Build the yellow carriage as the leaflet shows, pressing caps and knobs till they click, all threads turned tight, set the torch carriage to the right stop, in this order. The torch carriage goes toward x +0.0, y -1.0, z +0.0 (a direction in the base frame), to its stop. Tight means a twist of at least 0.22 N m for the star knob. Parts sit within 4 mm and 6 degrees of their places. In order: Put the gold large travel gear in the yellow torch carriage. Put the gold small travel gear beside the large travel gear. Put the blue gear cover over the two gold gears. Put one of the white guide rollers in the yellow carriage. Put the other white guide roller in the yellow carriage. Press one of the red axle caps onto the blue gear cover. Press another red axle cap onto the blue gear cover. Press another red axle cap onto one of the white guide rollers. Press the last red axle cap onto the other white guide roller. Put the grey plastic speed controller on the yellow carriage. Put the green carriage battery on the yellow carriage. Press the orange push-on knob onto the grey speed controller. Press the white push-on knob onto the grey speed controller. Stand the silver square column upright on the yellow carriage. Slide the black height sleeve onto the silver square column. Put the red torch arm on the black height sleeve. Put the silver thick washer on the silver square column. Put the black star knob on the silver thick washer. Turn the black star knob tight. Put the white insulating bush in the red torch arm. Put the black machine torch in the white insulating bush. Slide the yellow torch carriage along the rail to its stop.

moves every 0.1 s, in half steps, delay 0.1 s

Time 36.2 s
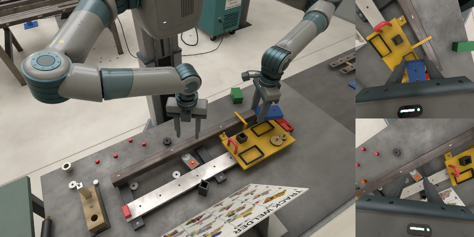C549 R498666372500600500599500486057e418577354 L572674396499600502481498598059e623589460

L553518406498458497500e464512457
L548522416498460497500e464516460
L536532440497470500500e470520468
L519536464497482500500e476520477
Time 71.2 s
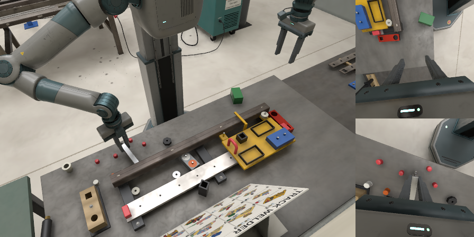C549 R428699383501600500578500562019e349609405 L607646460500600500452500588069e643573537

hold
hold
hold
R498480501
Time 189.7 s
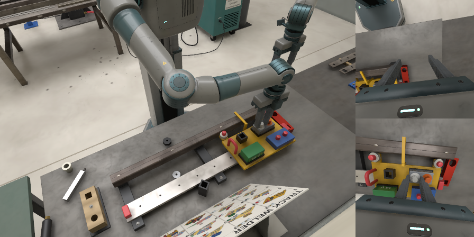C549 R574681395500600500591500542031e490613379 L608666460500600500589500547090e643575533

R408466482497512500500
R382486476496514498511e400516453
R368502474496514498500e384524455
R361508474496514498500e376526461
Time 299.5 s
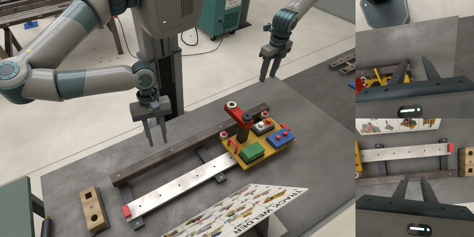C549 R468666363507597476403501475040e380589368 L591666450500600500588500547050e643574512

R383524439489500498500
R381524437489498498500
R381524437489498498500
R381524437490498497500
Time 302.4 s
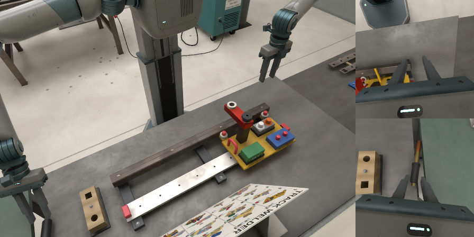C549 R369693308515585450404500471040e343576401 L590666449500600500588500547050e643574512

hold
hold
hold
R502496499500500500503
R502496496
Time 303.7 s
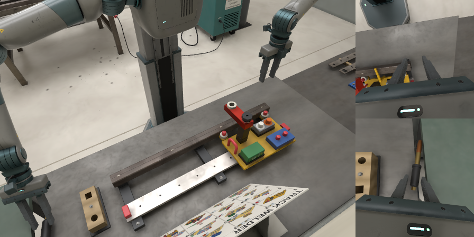C549 R371699303515586451404500471043e347582396 L590666450500600500588500547050e643574512

R504522485
R503512493
hold
R501500502
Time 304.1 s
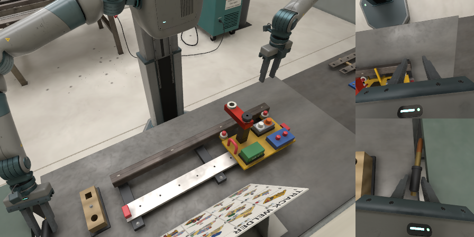C549 R372705300515585450404500471043e351587393 L590666449500600500588500547050e643574512

hold
R501498502500500500460
R501498502500500500460
R501496502499500498466
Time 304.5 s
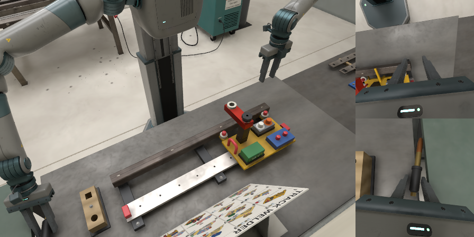C549 R371705300515585450404500471034e351587393 L590666450500600500588500547050e643574512

hold
R501496502498500501500
hold
hold
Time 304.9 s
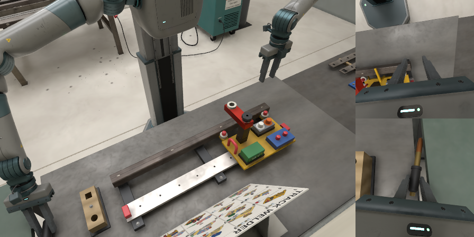C549 R372705300516585450404500471034e351587393 L590666450500600500588500547050e643574512

hold
hold
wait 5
R504480502
R507464503
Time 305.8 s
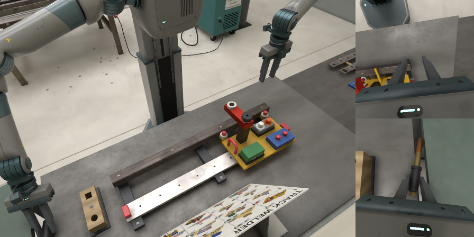C549 R372705300515585450404500471034e351587393 L590666449500600500588500547050e643574512

R509436506503502500500
R518420514507504500500
R545416532514506502500
R575428550520508503500
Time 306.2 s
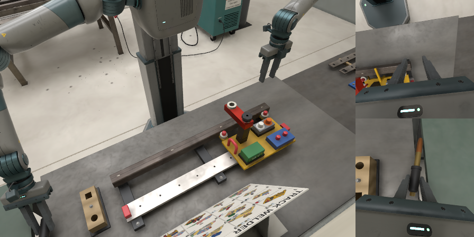C549 R374696301514587453404500472034e347580396 L590666449500600500588500547050e643574512

R596438562523510505500
R603446569526512506500
R607448571528512505500
R608450572527510503500
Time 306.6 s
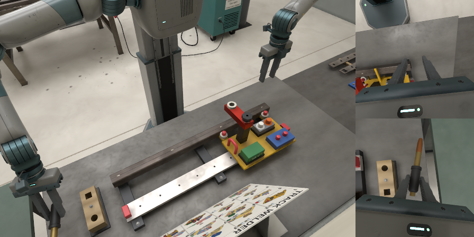C549 R387687309509593464403500478034e346578397 L591666450500600500588500547050e643574512

R611450573527510503500
R611452576528510502500
R612450575528512502500
R612450575528512502500e539516455
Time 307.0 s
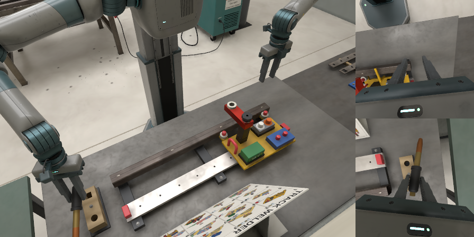C549 R407678323504598481401501486034e350580392 L590666450500600500588500547050e643574512

R612450575528510502500e546516450
R612450575530510501500e552514446
R612450575529510499500e556516445
R614450576529510499500e562516443
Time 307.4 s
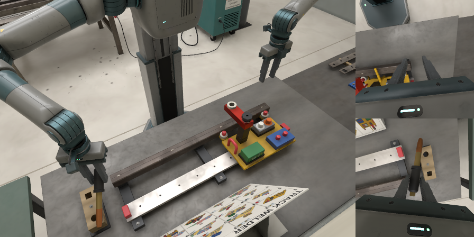C549 R426670335502600497400502493034e358582384 L591666449500600500588500547050e643574512

R614450576529510499500e565516443
R614448576529512499500e570512443
R615448575529512499500
R615448575530512498500
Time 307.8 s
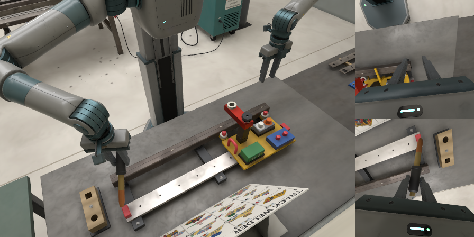C549 R442663346502599512400503499034e366584377 L591666450500600500588500547050e643574512

R614448573529510496500
R612446575529510496500
R612446575529510496500
R612446575529512496500
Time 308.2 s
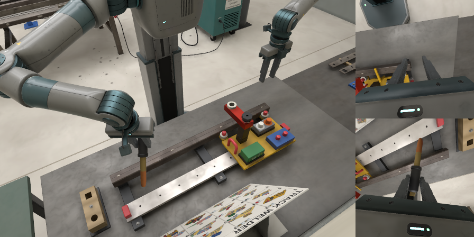C549 R464654359505595531400503507034e382586367 L591666450500600500588500547050e643574512

R613446572528512495500e582506461
R613446572528512495500e580506465
R613444572527512493500e583508468
R611446573527512493500e581510472
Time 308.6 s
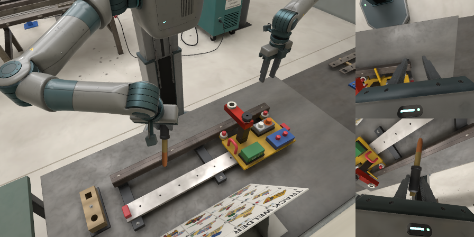C549 R481646370509589544401504514034e392587362 L591666450500600500588500547050e643574512

R611444573527512493500e583514475
R612444570529512492500e583512478
R612444570529512492500
R613446569529512492500
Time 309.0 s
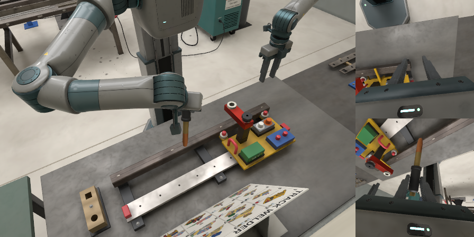C549 R500638382516581557402504521034e405589358 L591666450500600500588500547050e643574512

R612444570527512490500
R613444569527512490500
R610444568527512490500
R610444568527512490500
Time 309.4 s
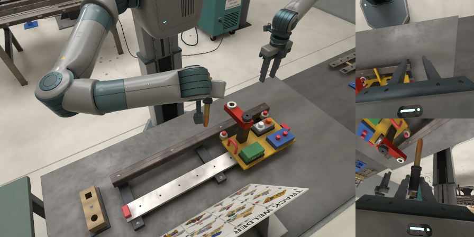C549 R519629394524569568404504529034e419592355 L591666450500600500588500547050e643574512

R605448565525512490500
R595458557523510491500
R570484543517508493500
R543510526511506495500
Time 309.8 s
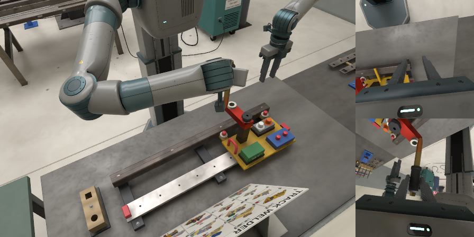C549 R538620405531557576406504535034e433595355 L591666450500600500588500547050e643574512

R518516512
R503510505
hold
R497498502
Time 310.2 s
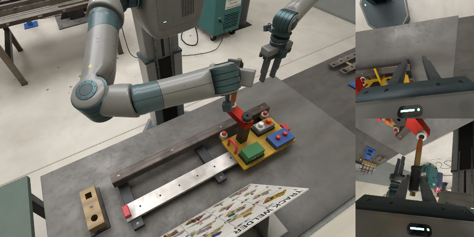C549 R544622408534552578408504538034e436599356 L591666450500600500588500547050e643574512

hold
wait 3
R494498499
R493498500502500499500
hold
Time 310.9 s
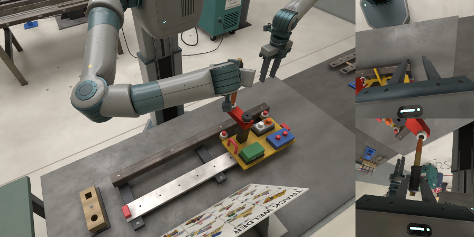C549 R544622408534553578408505538034e436599356 L591666450500600500588500547050e643574512

hold
hold
R495502503497498500500
R495508506496498498500
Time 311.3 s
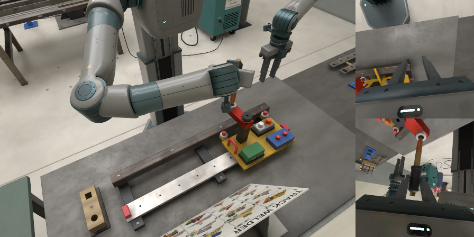C549 R543622408535552578408505538034e436599356 L591666450500600500588500547050e643574512

R495512506
R496516505
R498522501
R499530498
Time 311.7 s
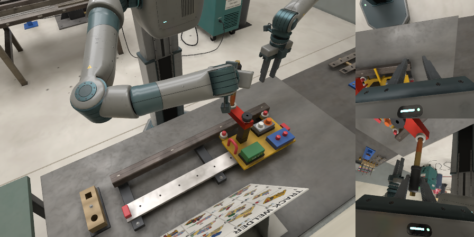C549 R543625409534553577407506537034e435600356 L591666450500600500588500547050e643574512

R499542498
R499554498
R499566498
R498574497
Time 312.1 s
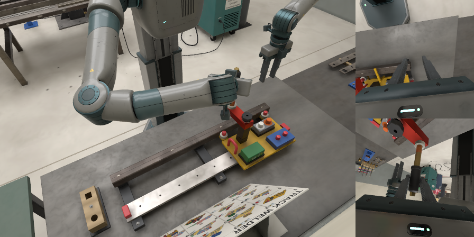C549 R543633408534553578407506537034e435604357 L591666450500600500588500547050e643574512

R498576497
R498572497
R499556498
R499538498
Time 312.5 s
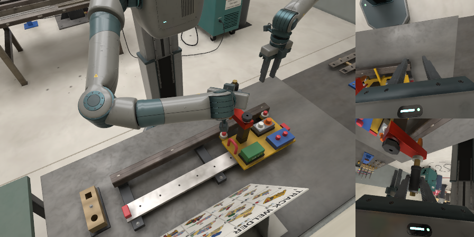C549 R544648408534553578407506537034e435612360 L591666450500600500588500547050e643574512

R499522498
R498514501
R497508502
hold
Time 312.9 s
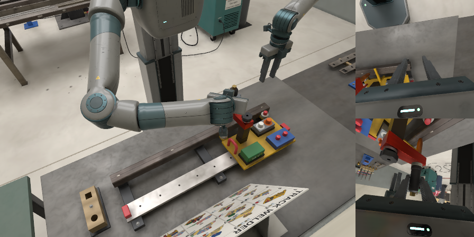C549 R544651407534553578407506537034e436613361 L591666450500600500588500547050e643574512

hold
R498500501500500500511
hold
R498500501
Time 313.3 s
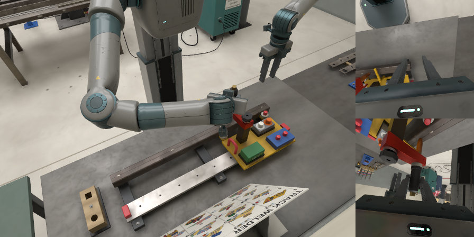C549 R544651408534553577407506537044e435613361 L591666450500600500588500547050e643574512

hold
R497498500
R492490489
R484478474
R479456461498500501500
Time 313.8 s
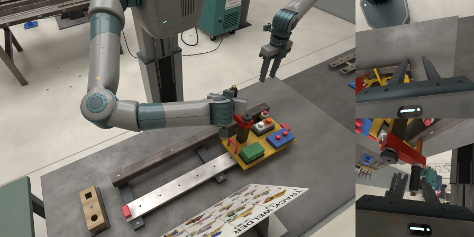C549 R543650406534553577407506537045e435613361 L591666450500600500588500547050e643574512

R476442456496498501500
R483448458485490503500
R487464465475482503489
R494482467468476503500
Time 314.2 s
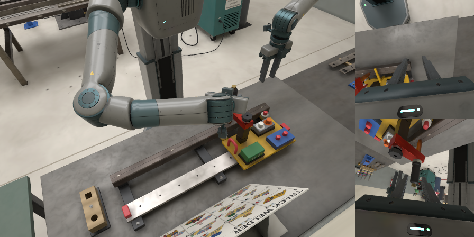C549 R540642398530559575406507532033e435605358 L591666450500600500588500547050e643574512

R497492465464474504500
R496496461464472504500
R496496461462472502500
R495496459463472500500
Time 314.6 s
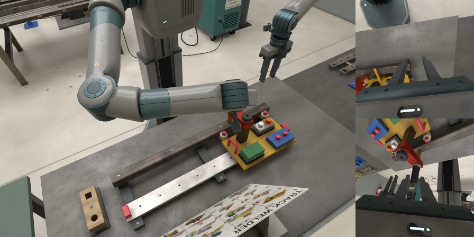C549 R540641393519572567402510517034e441598356 L591666450500600500588500547050e643574512

R498498460463474500500
R500498458463474497500
R500500458462474495500
R500504458464472494500
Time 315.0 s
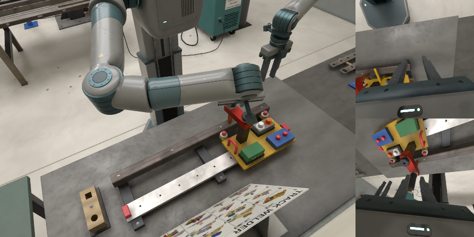C549 R540641385510586550401514497034e448588355 L591666450500600500588500547050e643574512

R500508458463472492500
R501516460464474491500
R502520464463474490500
R501526470465474488500
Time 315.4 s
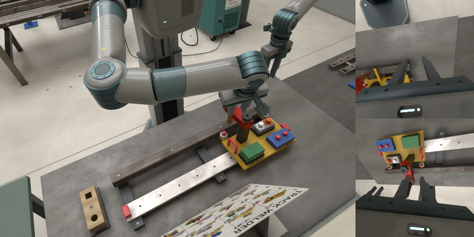C549 R541644378508595532404516478034e450584355 L591666450500600500588500547050e643574512

R501530474465474486500
R500532480467474484500
R501538484470474485500
R500562490476480487500
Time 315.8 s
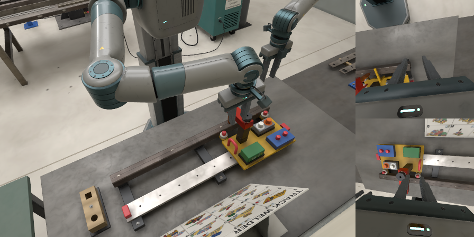C549 R542650374513598514410517460034e448585354 L591666450500600500588500547050e643574512

R500588493484488492500
R499606498
R497606500
R498588501
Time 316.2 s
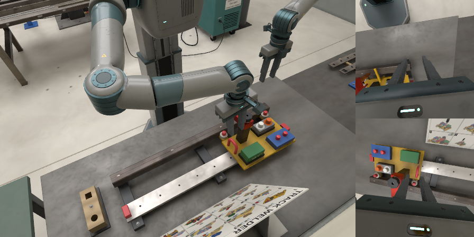C549 R542664373515599508413517454034e447591355 L591666450500600500588500547050e643574512

R497568502
R500550503
R501540502
R502536503
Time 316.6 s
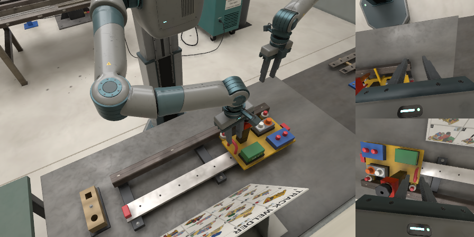C549 R542676373515598508413517454034e448599357 L591666450500600500588500547050e643574512

R502532503
R502526503
R501522504
R500516503
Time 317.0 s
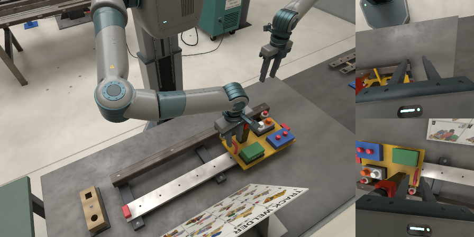C549 R543681373515598508413517454034e449602358 L591666450500600500588500547050e643574512

R500512503
hold
R498502501
hold
